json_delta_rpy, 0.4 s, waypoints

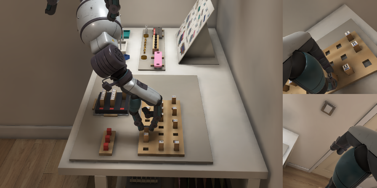R 669 -182 522, 0 0 -100, 100 0 0, 119, tips 21 -14 152, 30 130 154, 6 130 155. L 752 125 54, 1 2 -100, -98 -20 -1, 2, tips 21 -41 153, 24 -74 155, 9 -54 93. Camera 984 -1036 768, -19 87 -45, 98 21 -1

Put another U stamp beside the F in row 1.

{"right": {"position": {"x": 0.2, "y": 0.2, "z": -0.4}, "index": {"index_x": 0.0, "index_y": -0.1, "index_z": 0.0}, "middle": {"middle_x": 0.0, "middle_y": -0.1, "middle_z": 0.0}}, "left": {"position": {"x": -0.3, "y": 0.5, "z": 10.7}, "grip": 0.00, "thumb": {"thumb_x": 1.0, "thumb_y": -8.6, "thumb_z": -2.5}, "index": {"index_x": 1.0, "index_y": 8.0, "index_z": -2.6}, "middle": {"middle_x": 0.0, "middle_y": 0.4, "middle_z": -6.6}}}
